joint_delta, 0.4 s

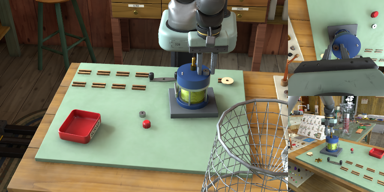R joints 9 32 27 85 -15 66 12, 598 95 156, 0 0 -100, 15 -99 0, 28. Torso joints 436. Base. Camera 1685 81 855, -79 -13 -59, -14 99 -3

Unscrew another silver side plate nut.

R431486397500559492964500
